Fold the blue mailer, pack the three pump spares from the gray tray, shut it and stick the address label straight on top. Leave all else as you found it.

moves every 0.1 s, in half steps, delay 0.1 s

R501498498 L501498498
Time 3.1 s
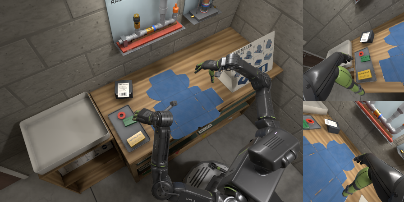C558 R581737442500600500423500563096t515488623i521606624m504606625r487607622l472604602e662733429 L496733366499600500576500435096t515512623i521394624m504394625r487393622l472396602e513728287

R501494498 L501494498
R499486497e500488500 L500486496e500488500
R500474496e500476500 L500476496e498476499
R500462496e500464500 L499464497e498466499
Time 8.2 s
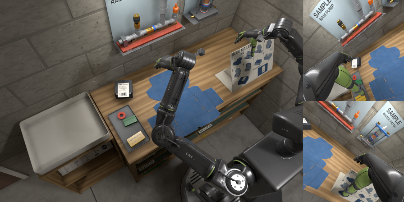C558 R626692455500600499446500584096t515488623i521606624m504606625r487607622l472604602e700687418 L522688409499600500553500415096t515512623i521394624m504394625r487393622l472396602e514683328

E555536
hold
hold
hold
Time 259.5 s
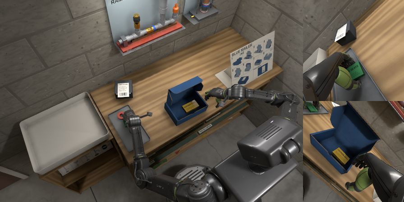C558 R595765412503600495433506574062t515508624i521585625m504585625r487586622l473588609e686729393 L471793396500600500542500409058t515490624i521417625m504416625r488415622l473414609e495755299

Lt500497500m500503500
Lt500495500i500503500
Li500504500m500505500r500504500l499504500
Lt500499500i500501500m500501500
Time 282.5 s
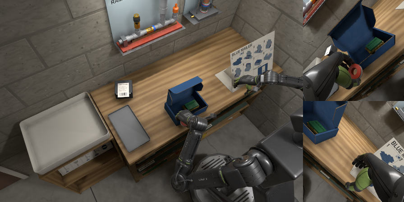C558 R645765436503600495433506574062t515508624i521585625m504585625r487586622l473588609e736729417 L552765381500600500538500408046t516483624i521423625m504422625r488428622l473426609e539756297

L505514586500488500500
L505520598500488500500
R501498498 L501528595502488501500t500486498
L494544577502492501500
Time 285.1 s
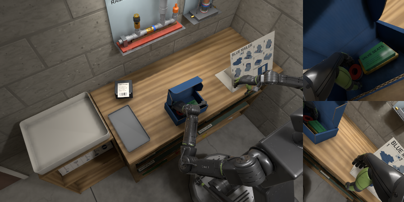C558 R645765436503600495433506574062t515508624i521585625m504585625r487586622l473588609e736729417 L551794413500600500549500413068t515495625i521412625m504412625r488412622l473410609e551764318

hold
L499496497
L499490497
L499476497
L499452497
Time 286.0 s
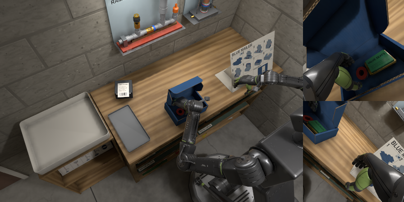C558 R645765437503600495433506574062t515508624i521585625m504585625r487586622l473588609e736729417 L552777411500600500549500413068t515495625i521412625m504412625r488412622l473410609e549761321

L532442442m500499500r500499500e484492488
L528464449e491498487
L519480462
L509490482
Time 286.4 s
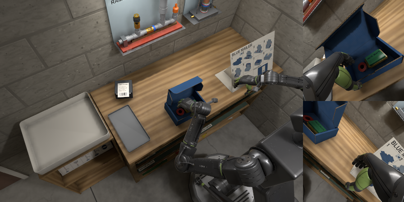C558 R645765436503600495433506574062t515508624i521585625m504585625r487586622l473588609e736729417 L558767401500600500549501413068t515495625i521412625m504411625r488411622l473410609e546759319

hold
hold
hold
L498484499502500497500i500501500r500501500l499500500
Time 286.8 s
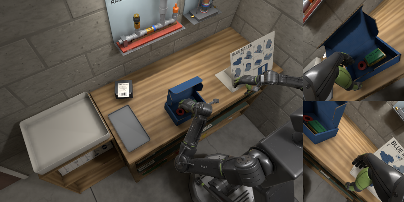C558 R645765437503600495433506574062t515508624i521585625m504585625r487586622l473588609e736729417 L558766400500600500549500413068t515495625i521412625m504411625r488411622l473410609e546759318

L498464503506500494500r500503500l499502500
L496436510511500490500t500496500i500503500m500501500
L491414514516500486500i500504500m500505500r500503500l500501500
L490400515520500484500t500496500r500503500l500500499
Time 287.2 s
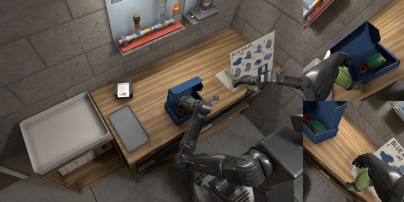C558 R645765436503600495433506574062t515508624i521585625m504585625r487586622l473588609e736729417 L558756402505600506549502413065t515493625i521414625m504412625r488413622l473415610e545757321

L491394518520500484500t500496500i500504500m500505500r500505500l499499499e478456536
L489396521517500485500t499500500i500501500m499500500l499500498e458434526
L486404526515500484500t500495500i500503500m500501500l499500498e453424518
L483428546510500485500t500491500i500505500m500503500e473436528
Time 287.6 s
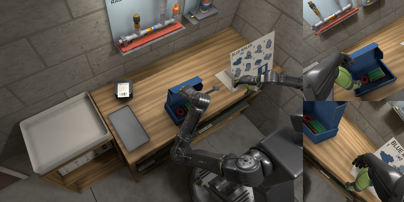C558 R645765436503600495433506574062t515508624i521585625m504585625r487586622l473588609e736729417 L556734407517597519549508413058t515490625i521417625m504416625r488418622l473418611e539747328

L479454567500500488500t500499500i500501500m500501500e500452549
L477474585495500492500t500494500i500504500m500504500
L478488588493500493500t500503500i500499500m500502500
L482496567493500496500
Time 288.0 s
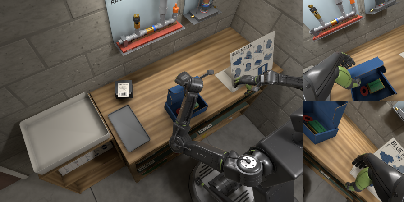C558 R645765437503600495433506574062t515508624i521585625m504585625r487586622l473588609e736729417 L552725423525595518550503413049t515484625i521421625m504419625r488419622l473418609e538735338

L489498540497500498500
L494498517
hold
hold
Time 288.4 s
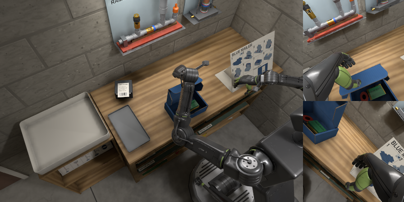C558 R645765436503600495433506574062t515508624i521585625m504585625r487586622l473588609e736729417 L550725431527595515550500413052t515487625i521420625m504420625r488419622l473418609e540730345

hold
hold
hold
L499506502
L500514504m500499500l500499500
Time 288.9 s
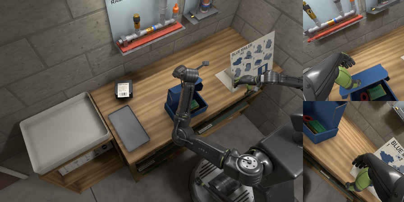C558 R645765437503600495433506574062t515508624i521585625m504585625r487586622l473588609e736729417 L550725431527595516550500413052t515487625i521420625m504420625r488419622l473418609e540730345

L502528508
L503540507t500502500i500498500m500498500r500499500l500498500
L508550495498500499500
L511552486t500503500i500497500m500498500r500497500l500498500
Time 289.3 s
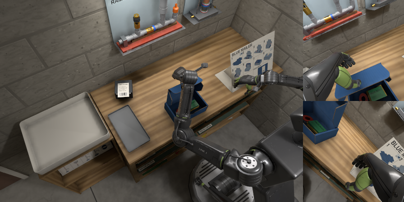C558 R645765437503600495433506574062t515508624i521585625m504585625r487586622l473588609e736729417 L550732433527595515550500413054t515488625i521419625m504419625r488418622l473416609e541733345

L508550484497500498500m500498500
L504548490495500497500t500502500i500498500m500498500l500498500
L499546502493500496500
L494542510493500496500t499501500
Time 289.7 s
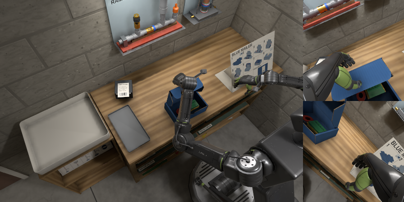C558 R645765436503600495433506574062t515508624i521585625m504585625r487586622l473588609e736729417 L552743431529595512550496413059t516491625i521416625m504416625r488416622l473414609e542740341

L494530510495500497500
L497518505497500498500
L497508501t499498499
hold
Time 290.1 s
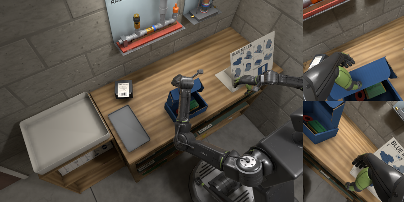C558 R645765436503600495433506574062t515508624i521585625m504585625r487586622l473588609e736729417 L551749433532595508549491414062t515493625i521416625m504416625r488416622l473413609e544741342

hold
Lt499497500
L499500497
L504504490
L509510482t498497501m500499500r500499500
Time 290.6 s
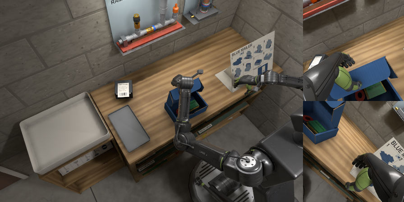C558 R645765436503600495433506574062t515508624i521585625m504585625r487586622l473588609e736729417 L551749433531595508549491414061t516492624i521416625m504416625r488416622l473413609e544741342

L515520469
L520530461i500499500m500499500l500499500
L523538456t499499500
L523542456502500501500t499502500i500497500m500497500r500497500l499496500
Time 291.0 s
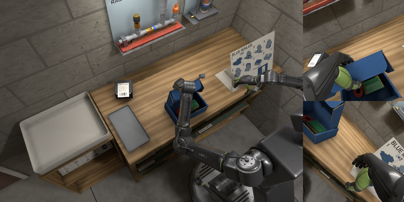C558 R645765437503600495433506574062t515508624i521585625m504585625r487586622l473588609e736729417 L554753428531595508550491414060t514490625i521416625m504415625r488415622l473413609e544746337

L521550459503500502500t500501500l500498500
L519556462505500503500t500501500i500497500m500498500r500498500l501501501
L516558467512500507500t501500500i500498500l501500500
L515562469517500511500i500498500l500499500
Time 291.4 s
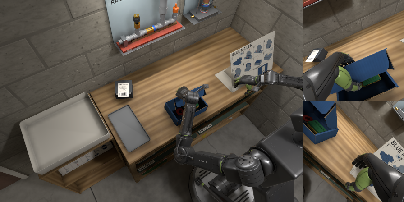C558 R645765436503600495433506574062t515508624i521585625m504585625r487586622l473588609e736729417 L558762420529595513550496413071t514496624i521412625m504409625r488408622l473410609e544754327

L514560471518500509500r499503500
L513556472515500507500t501493501i500503501m500502501r499501500l499503500
L510548476508500503500t501485501i499508501m499506501r499503501
L507536485t501489500i499505500m499505500
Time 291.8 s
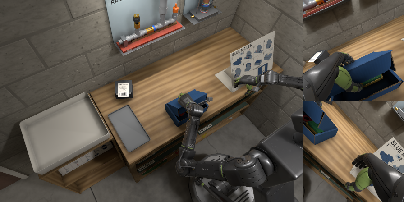C558 R646764436503600495433506574062t515508624i521585625m504585625r487586622l473588609e736729417 L561771415519594528549516414077t514499624i521409625m505406625r488406621l473410609e547762313

L503524492495498497500t501491500i500505500r499503501l500501500
Lt501494500m499507500e496498500
hold
Lr499503501
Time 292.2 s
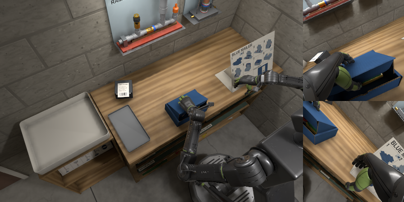C558 R646765436503600495433506574062t515508624i521585625m504585625r487586622l473588609e736729417 L561774414517593532548520415072t514494624i521411625m505404624r488404621l472412609e548764309

Lt501496500i500503500m499505500
L502518497490500494500t500499500i500501500m500502500r500501500
L505518496486500496500t500501500i500499500m500499500r500499500l500499500
L508518495479498496500t500501500i500498500m500498500r500498500l501500500
L508516498473498497500i500499500m500500501r500500501l500499500
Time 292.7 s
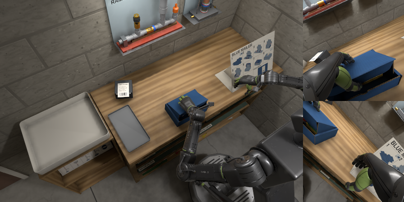C558 R645764436503600495433506574062t515508624i521585625m504585625r487586622l473588609e736729417 L562774414516594530548519414076t514497624i522409625m505402624r489402620l472412609e548763309

L507516500468498494500t501499500i500499500m499499501r500499501l500497500
L506516499464500489500t501500500i500498500m499499501r500499501l500498500
L504518500465502485500t501499501i500498501m499500502l500499500
L502520501468502483500l500498499
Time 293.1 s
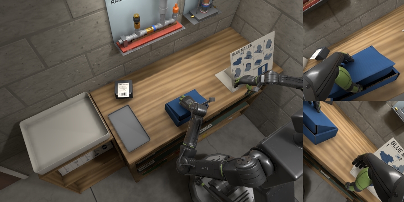C558 R646764436503600496433505574062t515508624i521585625m504585625r487586622l473588609e736729417 L563774413516598515550505414086t514502624i521405625m506396623r489397620l473409608e547760318

L502522501475500484500t501495501m499504503
L502518501480500487500t501496501m499509503r499508501l499494498
Lt501495501i499502500m499505502
Lt500502500i500500499m499507502r499504500l500498499
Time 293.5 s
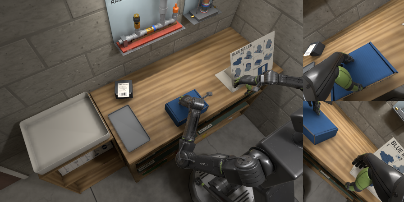C558 R645765436503600495433506574062t515508624i521585625m504585625r487586622l473588609e736729417 L563775413523597501550489414084t515500625i521404626m504398624r489399621l473406607e547758324

Lm499508502l500499500
Lm500509502
Li500499500m500510502
L504506493m500511502
